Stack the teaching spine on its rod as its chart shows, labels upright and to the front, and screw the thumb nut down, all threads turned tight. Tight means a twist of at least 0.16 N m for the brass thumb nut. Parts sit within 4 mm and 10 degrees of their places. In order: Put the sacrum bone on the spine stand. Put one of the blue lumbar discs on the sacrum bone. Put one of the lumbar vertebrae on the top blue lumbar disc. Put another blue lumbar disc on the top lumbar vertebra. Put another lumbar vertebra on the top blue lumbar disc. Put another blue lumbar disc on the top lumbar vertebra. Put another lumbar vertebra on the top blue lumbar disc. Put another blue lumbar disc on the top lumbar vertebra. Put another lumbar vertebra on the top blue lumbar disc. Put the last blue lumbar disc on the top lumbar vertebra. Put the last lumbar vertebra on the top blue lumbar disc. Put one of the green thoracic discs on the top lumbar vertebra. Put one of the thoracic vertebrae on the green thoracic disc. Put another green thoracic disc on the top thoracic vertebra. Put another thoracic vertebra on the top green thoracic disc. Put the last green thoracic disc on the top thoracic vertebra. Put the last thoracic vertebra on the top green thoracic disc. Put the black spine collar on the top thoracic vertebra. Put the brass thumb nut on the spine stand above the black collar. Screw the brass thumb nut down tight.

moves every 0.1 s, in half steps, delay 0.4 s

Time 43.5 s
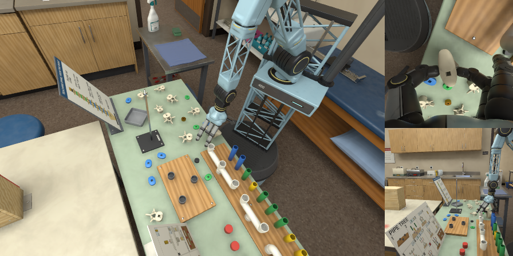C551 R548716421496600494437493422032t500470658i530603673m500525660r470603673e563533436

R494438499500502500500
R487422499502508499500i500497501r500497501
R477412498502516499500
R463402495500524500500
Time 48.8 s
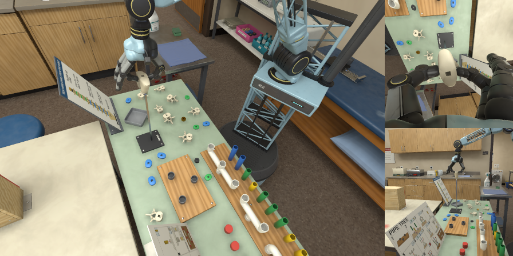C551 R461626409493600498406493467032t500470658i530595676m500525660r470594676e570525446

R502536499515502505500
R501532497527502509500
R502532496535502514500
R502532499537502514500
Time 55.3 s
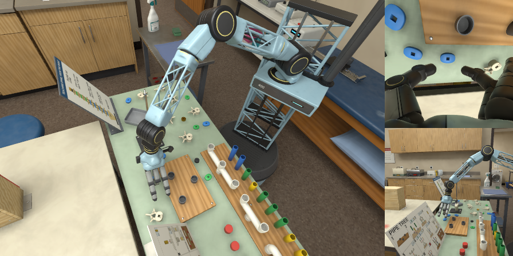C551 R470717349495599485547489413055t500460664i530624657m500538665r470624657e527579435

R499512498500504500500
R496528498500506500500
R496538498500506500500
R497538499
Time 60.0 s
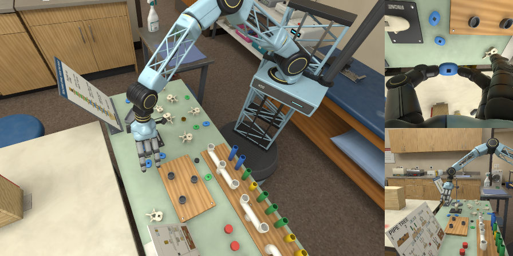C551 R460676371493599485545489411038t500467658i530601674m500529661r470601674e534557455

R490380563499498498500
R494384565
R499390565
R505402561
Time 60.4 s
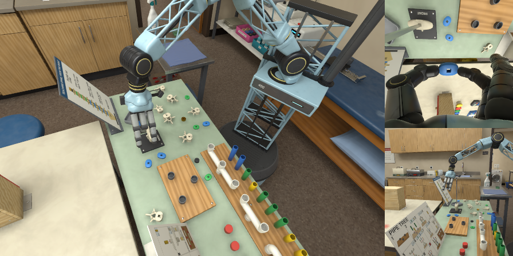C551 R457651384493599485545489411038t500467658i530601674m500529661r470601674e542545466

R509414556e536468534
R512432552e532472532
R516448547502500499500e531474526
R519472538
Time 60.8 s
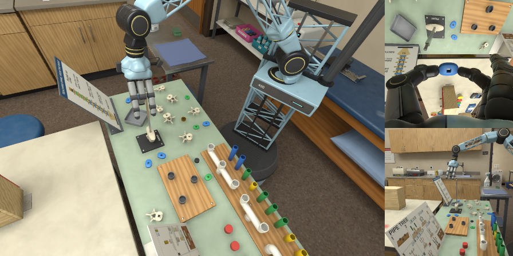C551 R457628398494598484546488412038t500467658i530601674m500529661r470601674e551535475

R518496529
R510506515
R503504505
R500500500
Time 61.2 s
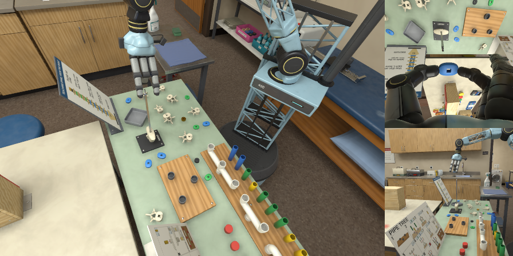C551 R461619407494599484546489412038t500467658i530601674m500529661r470601674e559529481

hold
R500502500
R501516502500498500500
R501534502500496500500
R499546503500496500500
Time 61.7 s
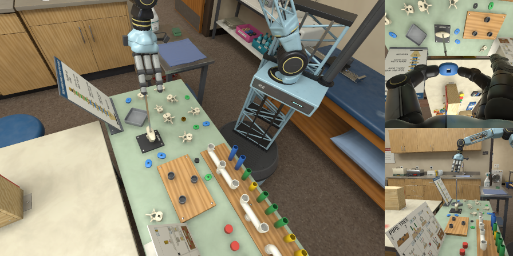C551 R462620409494599484546489412038t500467658i530601674m500529661r470601674e560528482

R501550502500496500500
R503542501
R503532501
R500524500
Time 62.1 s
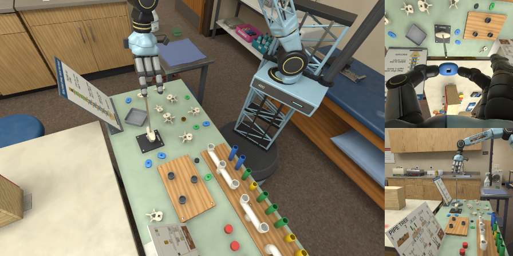C551 R462625409494599484547489413038t500467658i530601674m500529661r470601674e558530483

R500522500
R500526500
R500530500
R500530500
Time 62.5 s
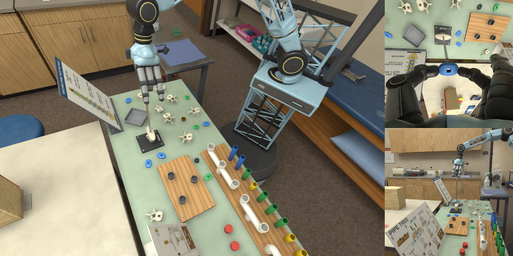C551 R462633409495599484549489413038t500467658i530601674m500529661r470601674e556531483

R500528500
R501528502496500509500
R501530502488500519500
R504530502486500526500
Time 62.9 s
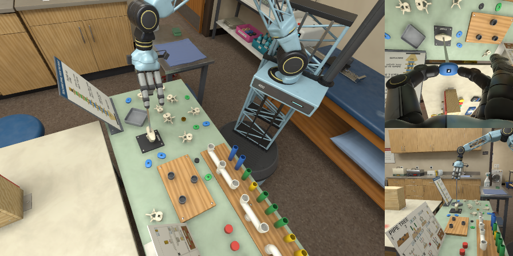C551 R462640409495599484548489413038t500467658i530601674m500529661r470601674e554533483

R504530502484500527500
R504530502484500527500
R504530502484500527500
R506530501486500526500
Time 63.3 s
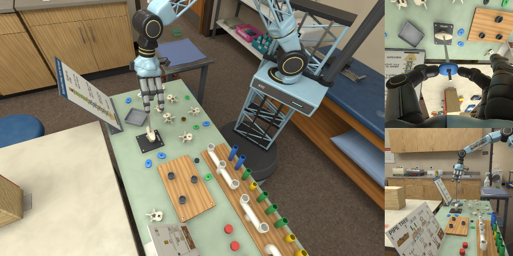C551 R462646409486597480549489414038t500467658i530601674m500529661r470601674e557531486

R504530502486500526500
R501534502488500522500
R503542501490500518500
R503564501493500511500
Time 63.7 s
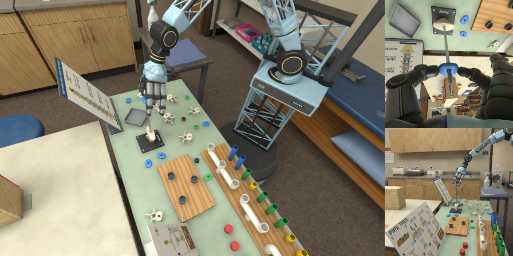C551 R462653409468590469552489415038t500467658i530601674m500529661r470601674e562527489

R503582501
R500598500
R500606500
R502610499t500504499m500497500
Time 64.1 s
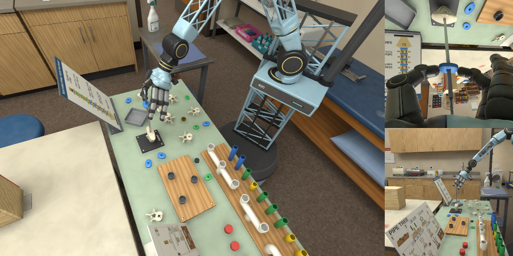C551 R462661409455581462553490416038t500467658i530601674m500529660r470601674e560528486

R502612499m500498500
R502600499t500504499m500498500
R502582499t500505499m500498500
R503560498m500498500
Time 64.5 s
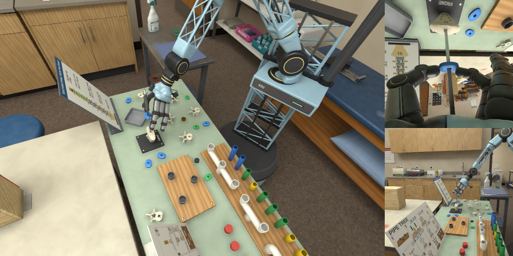C551 R462686410455580461553490416031t500469658i530601674m500523658r470601674e549538478

R503544498t500505498m500498500
R503528498t500505498
R502516496m500498500
R502508496
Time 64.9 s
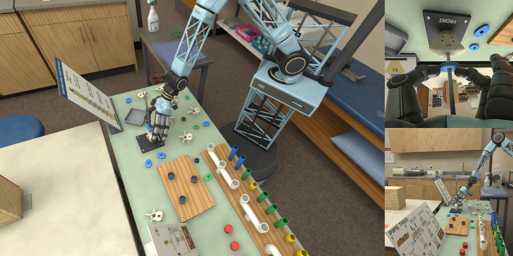C551 R462704410454580461553490416028t500470658i530601674m500521658r470601674e540548470

hold
hold
hold
R503504498t500503500i500504497m500503503r500504497
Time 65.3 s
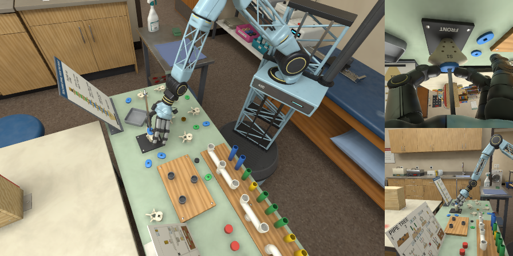C551 R462707410454580461553490416027t500470659i530601674m500520657r470601674e538550468

Rt500496504i500514491m500511507r500514491
Rt500490506i500518488m500518510r500520486
Rt500489505i500519487m500520510r500516489
Rt500491503i500512490m500520509r500512491
Ri500507494m500524509r500507495
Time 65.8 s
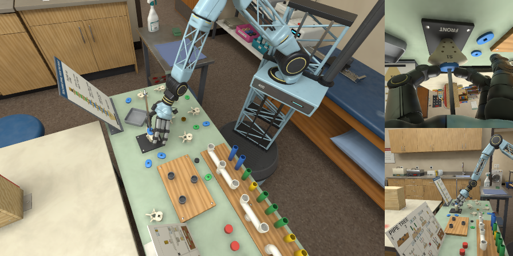C551 R462707410454580461553490416027t500470659i530604671m500520658r470604671e538550468

Rt500498500i500503497m500526509r500505496
Rm500528509
Rt500498501m500511503
Rt500500501m500494498
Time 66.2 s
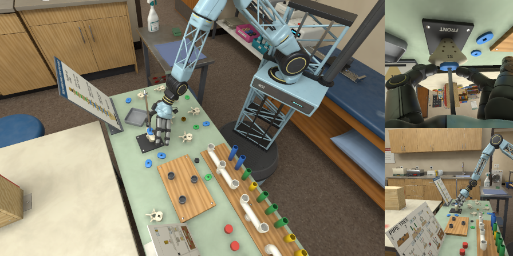C551 R462707411454580461553490416042t500460664i530622659m500526661r470621660e538550469

Rt500501500m500489498
R500508496t500508494m500487493
Rt500505494m500491492
Rt500503495m500494493
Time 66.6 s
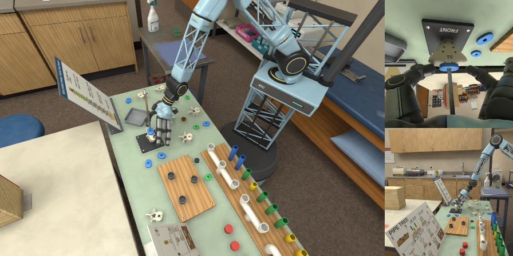C551 R462707410454580462553491416069t500458664i530624657m500550670r470625657e538550467

Rt500500498m500495497
Rt500500499m500495499
hold
Rt500502501m500495500
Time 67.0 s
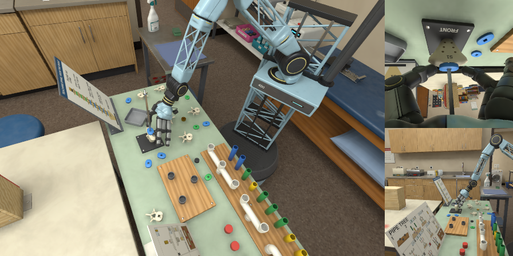C551 R462708410454580462553491416049t500463659i530624657m500536662r470625657e538550467

Rt500503501m500495500
R498500501500492500500t500503501m500495500
R498500501500484500500t500503501m500495500
R498500504500482500500t500502500m500498499
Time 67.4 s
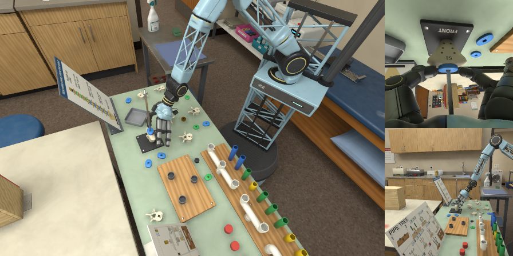C551 R462708409454580462553490416044t500464657i530624657m500531660r470625657e538550467

R498500501500482500500t500503500i500499501m500496498r500498502
Rt500504499i500494505m500493497r500493506
R498500501i500493506
Ri500492506m500493497r500492506
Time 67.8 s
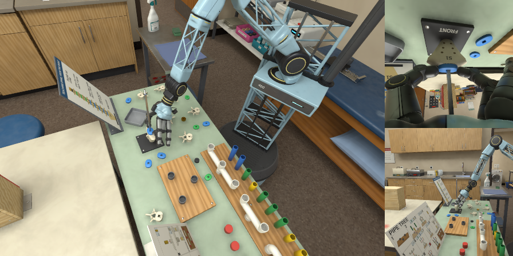C551 R462708410458580458561491421038t500467658i530624657m500528661r470625657e536553476

Ri500492506r500492506
Rt500502499i500495504m500495498r500495504
R500498500t500501500i500501499m500498500r500501499
Rt500499500i500505496m500501500r500505496
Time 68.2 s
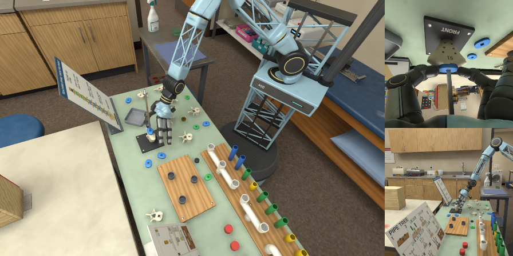C551 R462708410460581456564491424037t500467658i530619662m500528661r470619662e535554481

hold
Rt500498500m500501500
Rt500497500i500503498m500504500r500503498
Rt500494503i500504497m500507500r500504497
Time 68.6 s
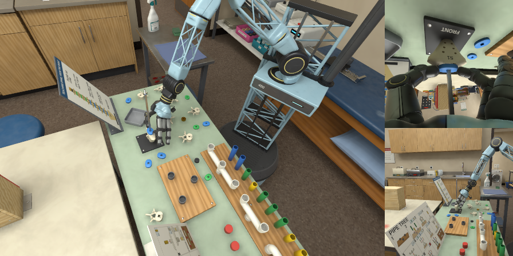C551 R462708410460580456564490424038t500467658i530614665m500528661r470614665e535554481

Rt500492508i500505497m500509505r500504496
Rt500494507i500504497m500508506r500503497
Rt500494506r500503497
R502504499i500501499
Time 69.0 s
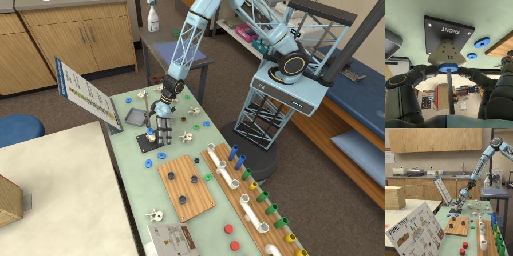C551 R462708410460580456564490424044t500464658i530620660m500532661r470621661e535554481

R503504501t500493504
R504504502t500497500
R507500503t500499498i500501499
R510492508t500503496
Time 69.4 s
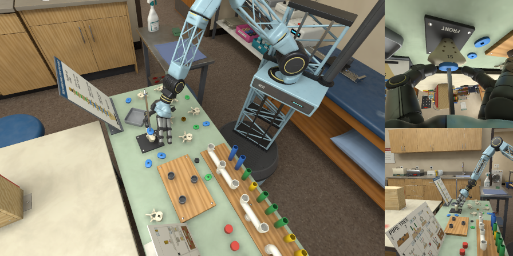C551 R462707410460580456564491424056t500460664i530625657m500540667r470623658e535553481

R515480516t500503498
R521470525t500502500
R530464528501502497500t500499505m500502505
R543468527501508490500
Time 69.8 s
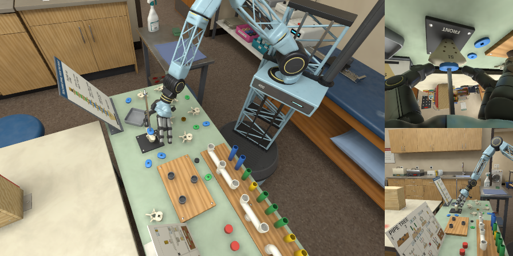C551 R463707411460580456564491424060t500457665i530624657m500540667r470624657e536552482

R549474528500520481500
R548478534499534472500
R547480537499544465500
R546482539500552462500
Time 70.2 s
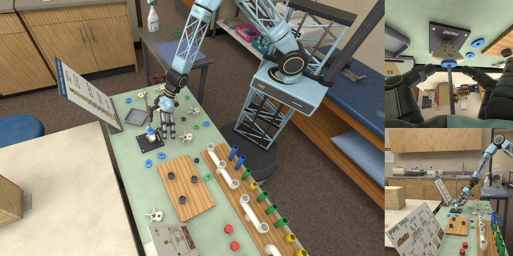C551 R470699417461582458562489422061t500457667i530624657m500542671r470624657e543545487

R540484544500558462500t500499500
R535486544501560464500
R533490545502562466500
R531492545503564467500
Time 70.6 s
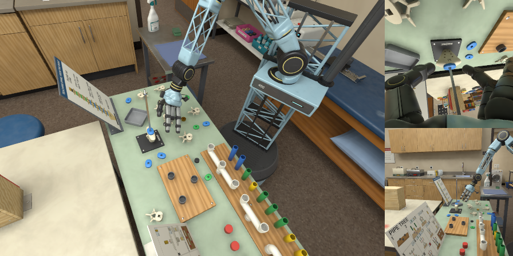C551 R479696424468588466536478409062t500457669i530625657m500542672r470624657e551537488

R526494545505566471500
R522494545506568472500
R519496545508568476500
R515498545510568479500
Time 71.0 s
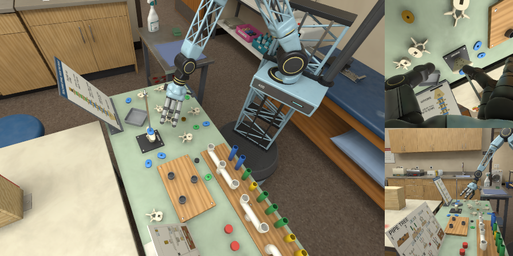C551 R487693434478595478485475404063t500456670i530625657m500542672r470624657e557531482

R513500544510568482500
R512500545509570485500
R512502549510570486500
R509504548512570490500
